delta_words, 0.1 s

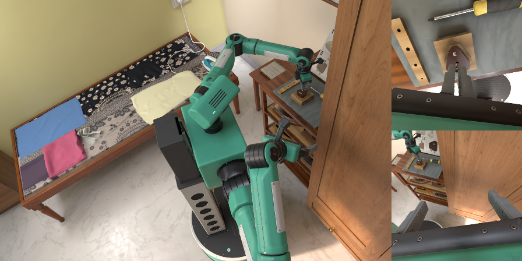R 134 842 536, 57 62 54, 77 -17 -61, 110. L 307 1272 1163, 0 100 0, 11 0 -99, 8. Base. Camera 1391, -18 78 59, 97 23 0

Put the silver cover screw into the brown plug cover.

R right 0 L down 2 close 7
